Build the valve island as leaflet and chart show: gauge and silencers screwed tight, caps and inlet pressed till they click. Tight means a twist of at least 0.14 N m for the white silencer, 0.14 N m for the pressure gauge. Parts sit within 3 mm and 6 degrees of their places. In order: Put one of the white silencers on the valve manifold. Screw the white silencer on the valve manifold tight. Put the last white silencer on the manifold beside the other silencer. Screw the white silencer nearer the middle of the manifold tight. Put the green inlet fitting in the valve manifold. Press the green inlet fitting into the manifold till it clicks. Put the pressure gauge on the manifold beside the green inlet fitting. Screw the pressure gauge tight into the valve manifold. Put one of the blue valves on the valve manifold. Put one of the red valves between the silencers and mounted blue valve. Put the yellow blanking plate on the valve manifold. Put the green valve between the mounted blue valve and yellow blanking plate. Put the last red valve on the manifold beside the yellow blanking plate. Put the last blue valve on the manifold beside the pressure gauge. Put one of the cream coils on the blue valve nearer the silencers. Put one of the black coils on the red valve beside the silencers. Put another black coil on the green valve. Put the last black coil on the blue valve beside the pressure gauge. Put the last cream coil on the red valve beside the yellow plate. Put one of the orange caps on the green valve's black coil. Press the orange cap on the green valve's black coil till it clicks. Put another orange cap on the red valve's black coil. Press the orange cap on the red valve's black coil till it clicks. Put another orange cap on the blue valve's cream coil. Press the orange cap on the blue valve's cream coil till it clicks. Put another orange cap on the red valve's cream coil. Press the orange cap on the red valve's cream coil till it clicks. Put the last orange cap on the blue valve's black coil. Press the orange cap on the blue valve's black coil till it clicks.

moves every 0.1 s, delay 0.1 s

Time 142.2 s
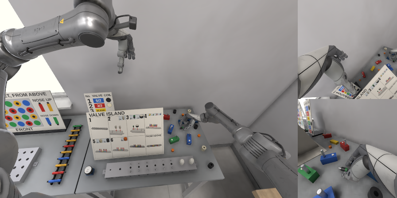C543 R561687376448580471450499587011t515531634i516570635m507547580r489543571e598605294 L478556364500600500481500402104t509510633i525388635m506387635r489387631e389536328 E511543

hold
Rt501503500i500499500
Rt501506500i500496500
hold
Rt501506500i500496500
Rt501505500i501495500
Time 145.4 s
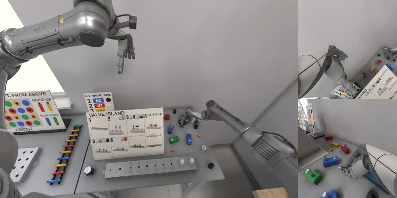C543 R561680375448580470449500586000t517539634i517562635m507548571r489546563e605602290 L477556364500600500481500402104t509510633i525388635m506387635r489387631e389536328 E511543

R492454493510482488500
R488447487513478486500m500499500e525466502
R482448478516474486500m500499501r500499501e525465499
R476453469518472486500m500499502
R470466460520471487500r500499502
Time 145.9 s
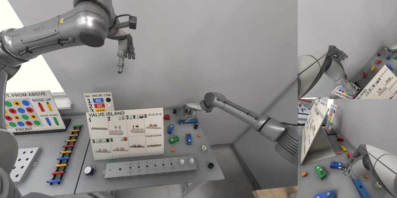C543 R557659370478594476424499565000t517539634i517562635m507548571r489546563e619588289 L477556364500600500481500402104t509510633i525388635m506387635r489387631e389536328 E511543

R467478454521471489500m500500502
R465490452523470492500
R466498451524470494500
R466503451524470497500
R465504452524470499500
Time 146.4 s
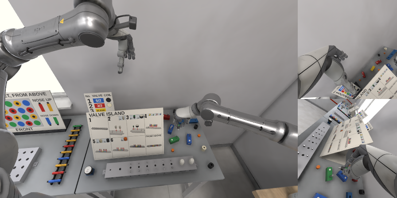C543 R542649350502599511402500518000t517539634i517562635m507547574r489545565e627584282 L478556364500600500481500402104t509510633i525388635m506387635r489387631e389536328 E511543

R463505453525470502500
R462506454524470505500
R461506456523471507500
R459506459522472509500
R457507462519474511500
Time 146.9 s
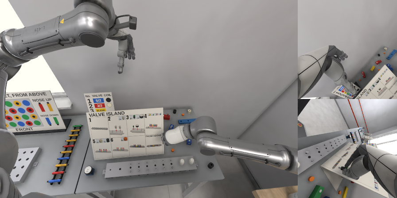C543 R524651331486588546404500471000t517539634i517562635m507547574r489545565e628594273 L478556364500600500481500402104t509510633i525388635m506387635r489387631e389536328 E511543

R455507465517476511500
R452506469514480510500
R450505472510484509500
R447505476506490506500
R445504480502495503500
